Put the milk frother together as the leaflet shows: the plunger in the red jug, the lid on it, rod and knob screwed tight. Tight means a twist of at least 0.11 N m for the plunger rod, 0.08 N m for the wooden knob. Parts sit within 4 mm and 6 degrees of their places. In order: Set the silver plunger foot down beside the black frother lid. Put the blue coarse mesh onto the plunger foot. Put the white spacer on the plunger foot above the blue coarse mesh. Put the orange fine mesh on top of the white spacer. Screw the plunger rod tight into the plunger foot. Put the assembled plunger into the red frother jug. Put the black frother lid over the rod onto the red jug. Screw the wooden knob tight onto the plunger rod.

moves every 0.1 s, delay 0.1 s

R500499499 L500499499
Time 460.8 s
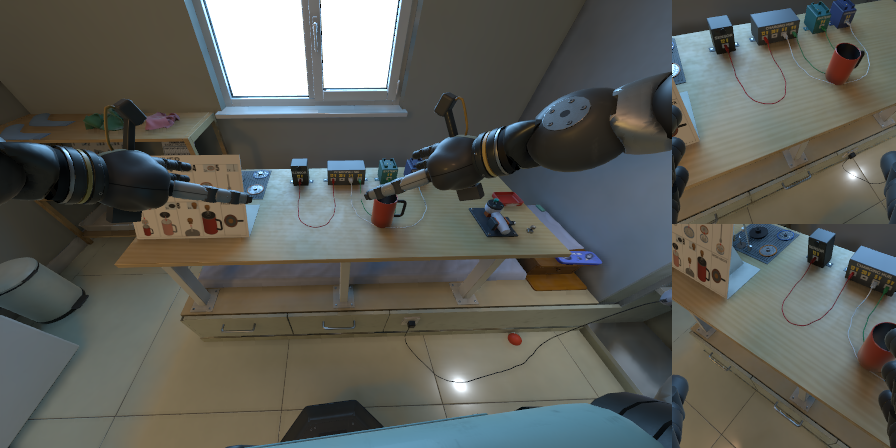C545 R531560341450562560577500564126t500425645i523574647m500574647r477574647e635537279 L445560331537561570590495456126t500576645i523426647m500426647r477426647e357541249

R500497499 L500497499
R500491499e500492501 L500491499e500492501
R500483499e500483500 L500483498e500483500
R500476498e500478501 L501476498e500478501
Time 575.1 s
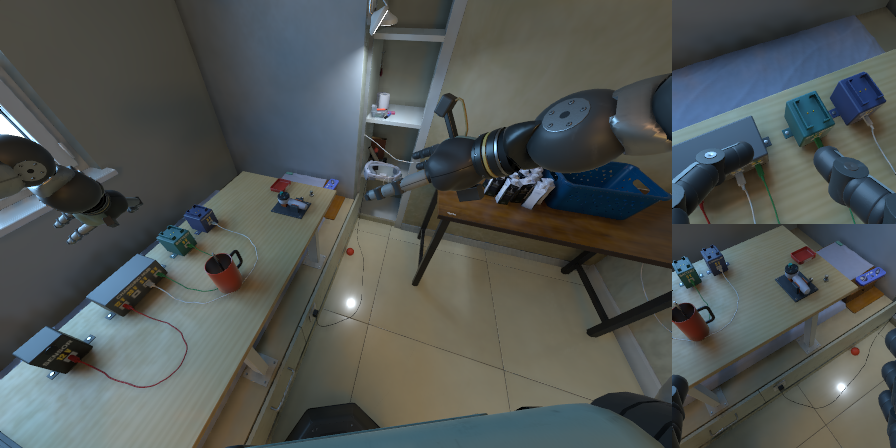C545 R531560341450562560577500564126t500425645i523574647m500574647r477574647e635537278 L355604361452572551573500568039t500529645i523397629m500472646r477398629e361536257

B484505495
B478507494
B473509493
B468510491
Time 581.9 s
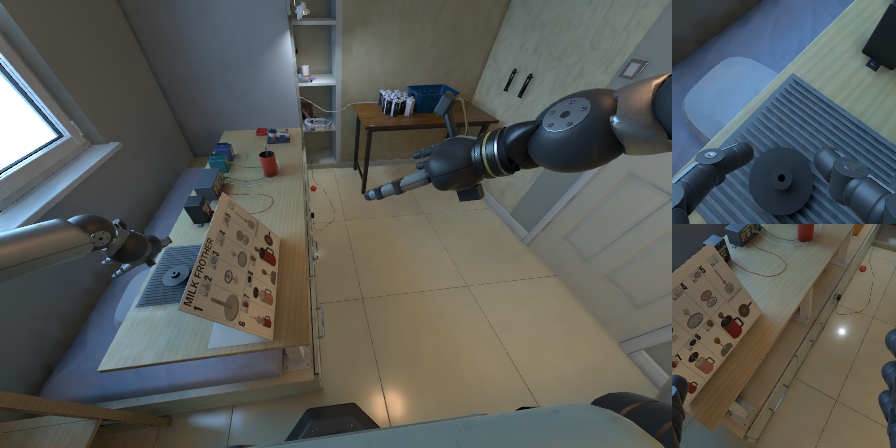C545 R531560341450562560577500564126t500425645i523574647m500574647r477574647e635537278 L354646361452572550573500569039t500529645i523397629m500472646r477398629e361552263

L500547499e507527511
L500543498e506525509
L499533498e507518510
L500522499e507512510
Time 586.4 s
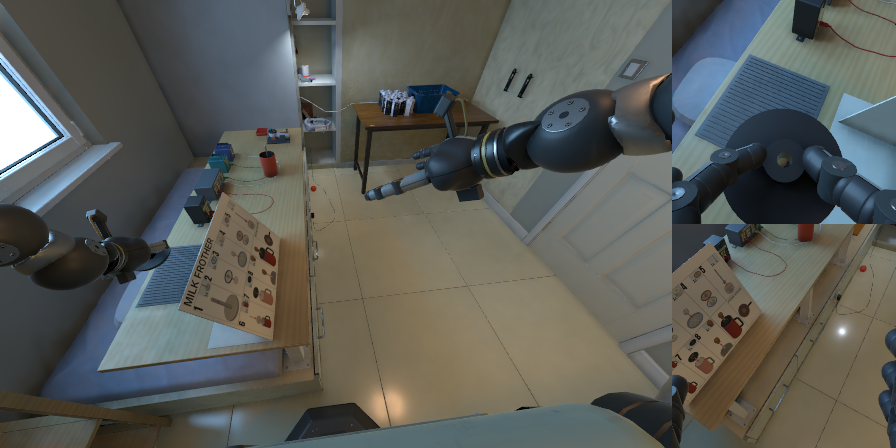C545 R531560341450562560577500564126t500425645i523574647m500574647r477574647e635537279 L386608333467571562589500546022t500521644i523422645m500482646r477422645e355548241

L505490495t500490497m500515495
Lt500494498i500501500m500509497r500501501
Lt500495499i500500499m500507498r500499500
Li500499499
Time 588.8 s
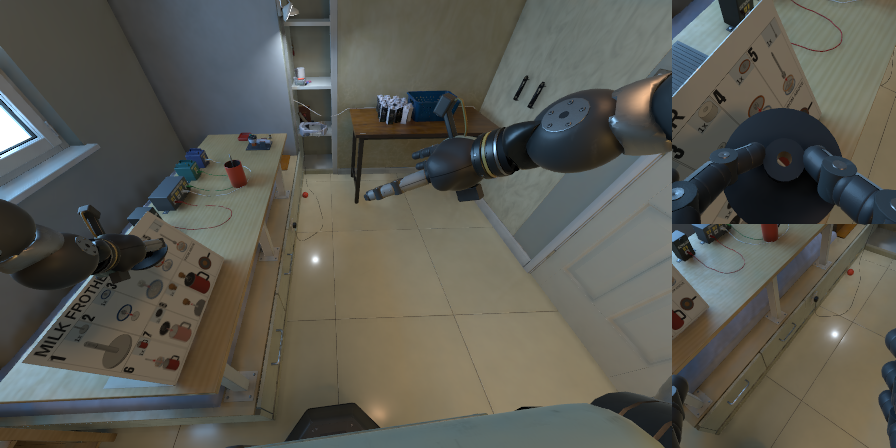C545 R531560341450562560577500564126t500425645i523574647m500574647r477574647e634536278 L387605331468571562589500546023t500522645i523420644m500481646r477420644e354547241

B514495504
B519493505
B523492506
B527491507
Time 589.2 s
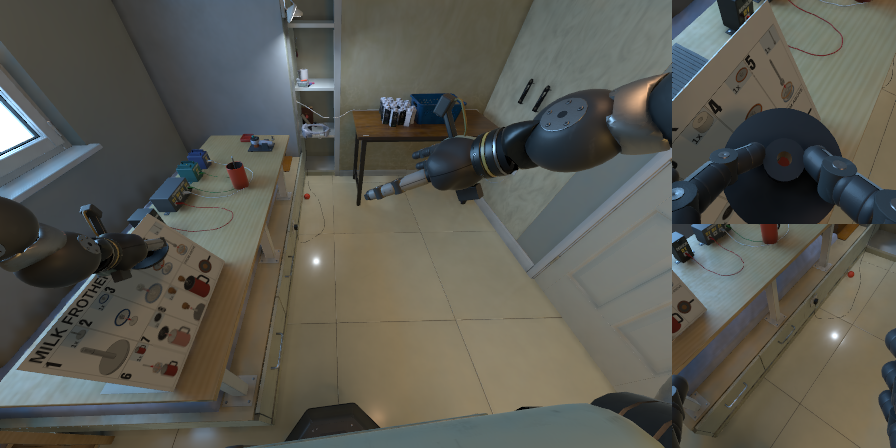C545 R531560342450562560577500564126t500425645i523574647m500574647r477574647e635537278 L388605332468571562589500546023t500522645i523420644m500481646r477420644e355547242

B531490508
B535489509
B539488510
B542487511
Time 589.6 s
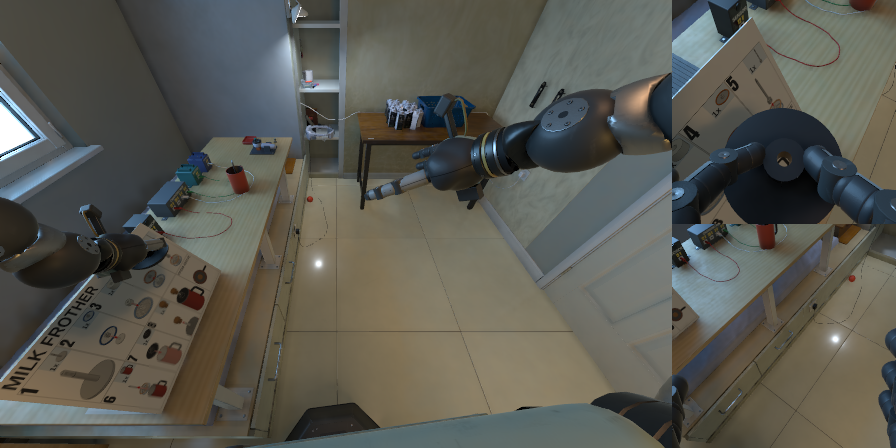C545 R531560342450562560577500564126t500425645i523574647m500574647r477574647e635537277 L388605332468571562589500546023t500522645i523420644m500481646r477420644e355547241

B546485512
B550484514
B551484514
B555483514
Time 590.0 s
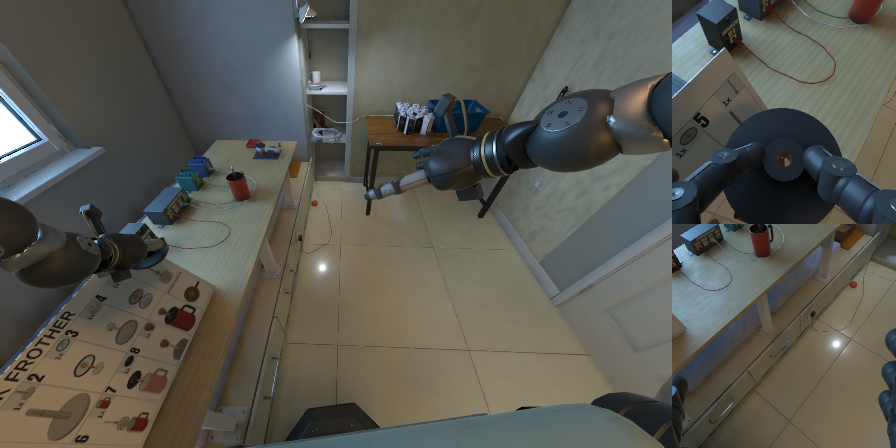C545 R531560342450562560577500564126t500425645i523574647m500574647r477574647e634537275 L388605332468571562589500546023t500522645i523420644m500481646r477420644e355547240

B556482515
B558482516
B561481516
B562481516
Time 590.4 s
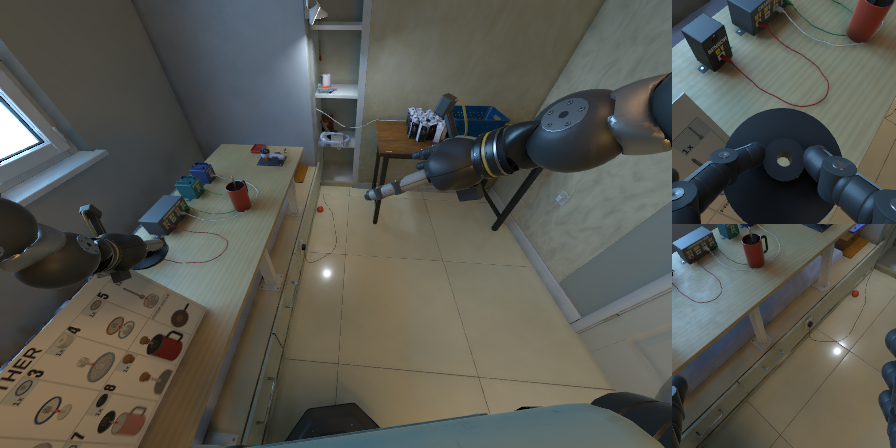C545 R531560341450562560577500564126t500425645i523574647m500574647r477574647e634537275 L388605332468571562589500546023t500522645i523420644m500481646r477420644e355547240

B563480517
B564480517
L500499499 B564480517
B564480517
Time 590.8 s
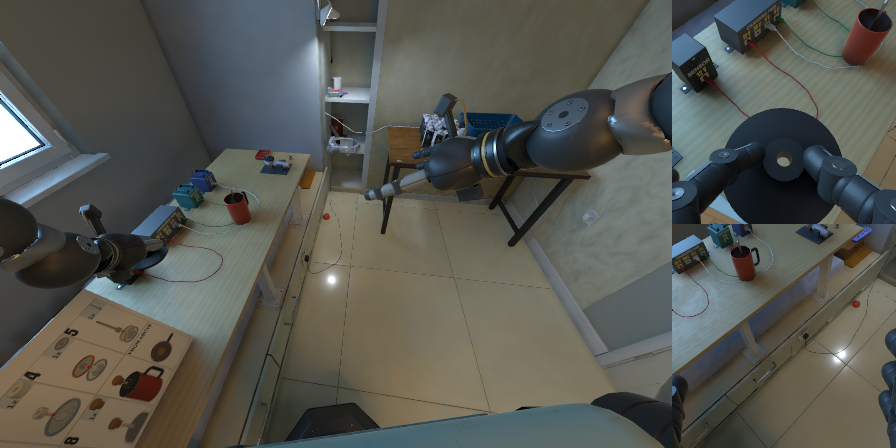C545 R531560341450562560577500564126t500425645i523574647m500574647r477574647e634537274 L388605332468572562589500546023t500522645i523420644m500481646r477420644e354547239

B564480517
B563480517
B562480516
B560481516
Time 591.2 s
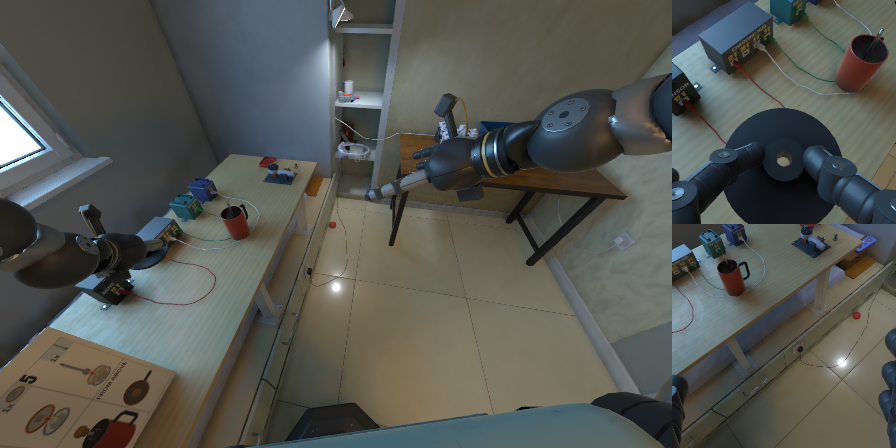C545 R531560341450562560577500564126t500425645i523574647m500574647r477574647e634537274 L388605332468572562589500546023t500522645i523420644m500481646r477420644e354547239

B560482516
B558482516
B556482515
B553483514
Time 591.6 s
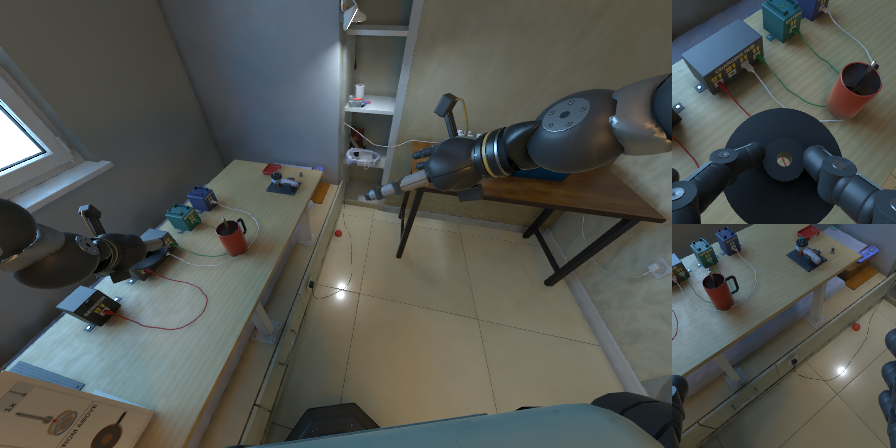C545 R531560341450562560577500564126t500425645i523574647m500574647r477574647e635537274 L388605332468571562589500546023t500522645i523420644m500481646r477420644e355547239

B550484513
B548485512
B544486512
B541487511
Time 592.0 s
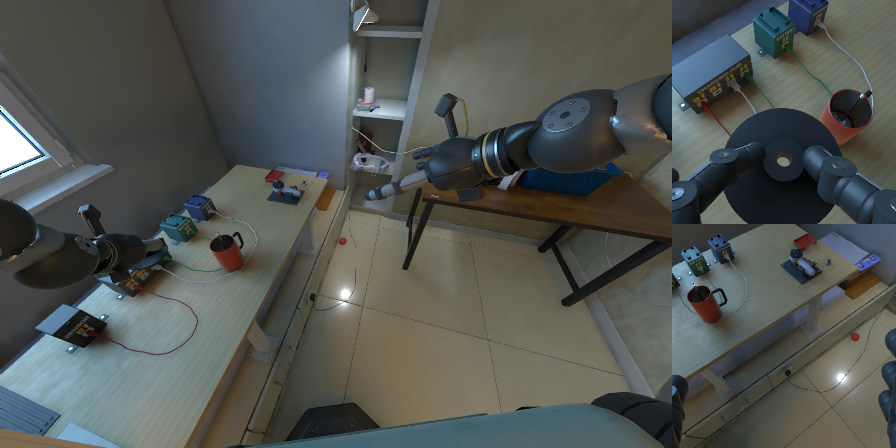C545 R531560341450562560577500564126t500425645i523574647m500574647r477574647e634537275 L388605331468571562589500546023t500522645i523420644m500481646r477420644e354547239

B536488510
B533490509
B529491508
B525492506
